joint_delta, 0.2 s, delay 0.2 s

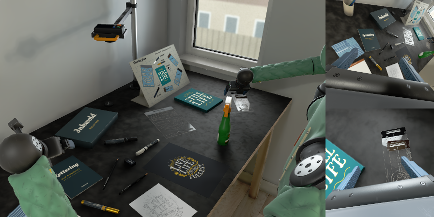R joints 91 99 -105 122 -136 74 91, 555 -723 71, 33 -50 -80, -84 -55 0, 108. L joints 42 56 -7 101 -82 87 -9, 772 466 346, 41 -67 -62, -68 -68 28, 110. Torso joints 687. Base. Camera 174 901 882, 41 -76 -50, -88 -48 1

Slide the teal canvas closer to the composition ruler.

R499424535493507510475500 L499501501501501500501500
